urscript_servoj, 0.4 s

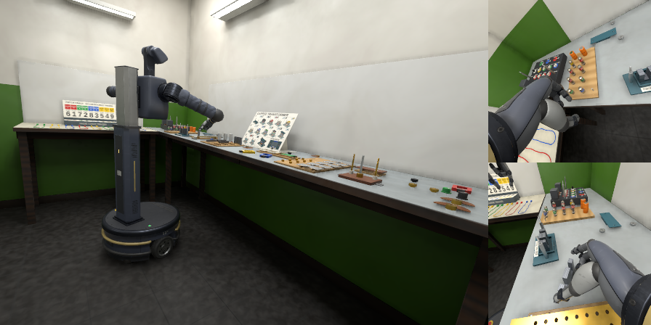R joints 65 30 -70 76 112 -57 -5, 552 -8 893, -48 45 -75, 68 74 1, 67, tips 15 -9 124, 15 102 125, 7 44 74, -10 40 66, -21 39 59. L joints 78 90 -64 124 73 -75 44, 456 396 1027, 0 -1 -100, -99 -14 0, 19, tips 15 -23 124, 15 -71 125, 7 -44 75, -10 -40 66, -22 -39 60. Torso joints 650. Base. Camera -948 -1437 1025, 83 52 -19, 54 -84 8
servoj([1.1314, 0.5258, -1.2206, 1.3268, 1.9493, -0.9966, -0.0841]) # right
rq_move(77) # right
set_thumb([0.015, -0.009, 0.124]) # right
set_index([0.015, 0.102, 0.125]) # right
set_middle([0.007, 0.044, 0.074]) # right
set_ring([-0.010, 0.040, 0.066]) # right
set_little([-0.021, 0.039, 0.059]) # right
servoj([1.3700, 1.5649, -1.1152, 2.1642, 1.2754, -1.3043, 0.7709]) # left
rq_move(204) # left
set_thumb([0.015, -0.023, 0.124]) # left
set_index([0.015, -0.071, 0.125]) # left
set_middle([0.007, -0.044, 0.075]) # left
set_ring([-0.010, -0.040, 0.066]) # left
set_little([-0.022, -0.039, 0.060]) # left
set_torso([0.650])
set_base([0.000, 0.000, 0.0000])

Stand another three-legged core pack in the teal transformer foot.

servoj([1.1513, 0.6406, -1.1894, 1.4229, 1.9444, -1.0676, -0.1137]) # right
rq_move(66) # right
set_thumb([0.015, -0.012, 0.123]) # right
set_index([0.015, 0.105, 0.124]) # right
set_middle([0.007, 0.043, 0.073]) # right
set_ring([-0.010, 0.041, 0.066]) # right
set_little([-0.021, 0.038, 0.059]) # right
servoj([1.3711, 1.5641, -1.1143, 2.1664, 1.2750, -1.3068, 0.7729]) # left
set_little([-0.021, -0.039, 0.060]) # left
set_base([0.000, 0.000, -0.0001])
